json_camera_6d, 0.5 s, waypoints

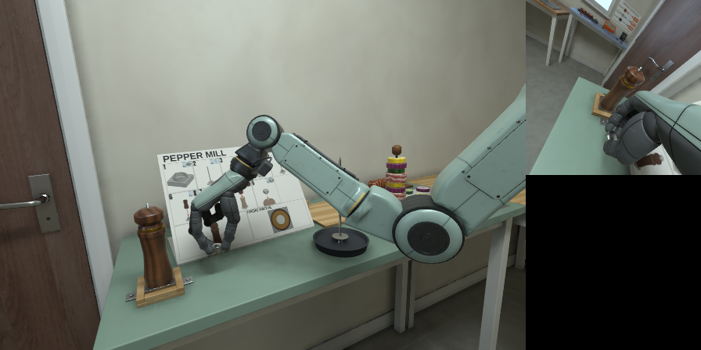R -100 151 561, 6 98 18, -100 7 -4, 14, tips 19 40 148, 31 73 149, 7 73 149, -13 52 67. Base. Camera 325, -6 -98 -19
{"arm": {"position": [-0.100, 0.151, 0.561], "rotation": [0.050, 0.179, -0.983, -0.997, 0.073, -0.038], "gripper": 0.014, "thumb": [0.019, 0.040, 0.148], "index": [0.031, 0.073, 0.149], "middle": [0.007, 0.073, 0.149], "ring": [-0.013, 0.052, 0.067]}, "base": [0.000, 0.000, 0.000]}

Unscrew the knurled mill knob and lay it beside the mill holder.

{"arm": {"position": [-0.089, 0.202, 0.565], "rotation": [0.008, 0.185, -0.983, -0.998, 0.064, 0.004], "gripper": 0.000, "thumb": [0.023, 0.073, 0.134], "index": [0.028, 0.056, 0.143], "middle": [0.007, 0.059, 0.143], "ring": [-0.013, 0.051, 0.067]}, "base": [0.000, 0.000, 0.000]}
